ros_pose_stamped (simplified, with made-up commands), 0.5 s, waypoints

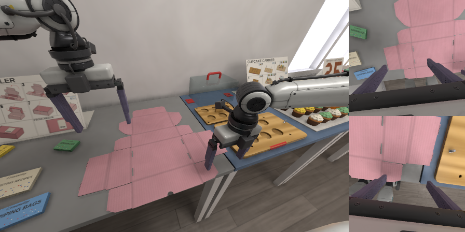R 335 -275 52, 0 0 -100, 1 -100 0, 128. L 481 99 207, 0 0 -100, 0 -100 0, 128. Base. Camera 153 -26 440, 77 -24 -60, -29 -96 0
right_pose: {position: {x: 0.3347, y: -0.2746, z: 0.0523}, orientation: {x: 1.000, y: 0.005, z: 0.000, w: 0.002}}
right_gripper: {position: 0.1280}
left_pose: {position: {x: 0.4806, y: 0.0994, z: 0.2069}, orientation: {x: -1.000, y: 0.000, z: -0.001, w: 0.002}}
left_gripper: {position: 0.1280}
base: {forward: 0.0000, left: 0.0000, turn_left: 0.000}

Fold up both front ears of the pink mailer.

right_pose: {position: {x: 0.3357, y: -0.2746, z: 0.0363}, orientation: {x: 1.000, y: 0.005, z: 0.000, w: -0.004}}
right_gripper: {position: 0.0516}
left_pose: {position: {x: 0.3920, y: 0.1381, z: 0.1052}, orientation: {x: -1.000, y: 0.000, z: 0.000, w: 0.000}}
left_gripper: {position: 0.0504}
